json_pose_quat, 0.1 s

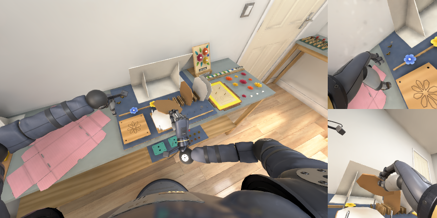R 477 -97 151, 95 26 -20, 26 -21 94, 0, tips 15 40 125, 23 55 125, 7 54 125, -10 43 56, -22 41 51. L 558 212 142, 0 0 -100, -96 -26 0, 66, tips 15 -6 125, 24 -87 125, 7 -88 125, -10 -40 66, -21 -39 60. Base. Head -8 53. Camera 123 -10 679, 59 -8 -80, -13 -99 0
{"right": {"position": [0.477, -0.097, 0.151], "rotation": [0.311, 0.551, 0.546, 0.549], "gripper": 0.000, "thumb": [0.015, 0.040, 0.125], "index": [0.023, 0.055, 0.125], "middle": [0.007, 0.054, 0.125], "ring": [-0.010, 0.043, 0.056], "little": [-0.022, 0.041, 0.051]}, "left": {"position": [0.558, 0.212, 0.142], "rotation": [0.000, -0.795, 0.607, 0.000], "gripper": 0.066, "thumb": [0.015, -0.006, 0.125], "index": [0.024, -0.087, 0.125], "middle": [0.007, -0.088, 0.125], "ring": [-0.010, -0.040, 0.066], "little": [-0.021, -0.039, 0.060]}, "base": [0.000, 0.000, 0.000], "head": [-0.134, 0.931]}

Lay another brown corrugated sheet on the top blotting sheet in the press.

{"right": {"position": [0.468, -0.085, 0.139], "rotation": [0.349, 0.510, 0.601, 0.507], "thumb": [0.016, 0.055, 0.119], "index": [0.022, 0.049, 0.123], "middle": [0.006, 0.047, 0.122], "little": [-0.021, 0.041, 0.051]}, "left": {"position": [0.558, 0.213, 0.142], "gripper": 0.067, "index": [0.024, -0.087, 0.126], "middle": [0.007, -0.088, 0.126], "little": [-0.021, -0.039, 0.059]}, "head": [-0.131, 0.931]}
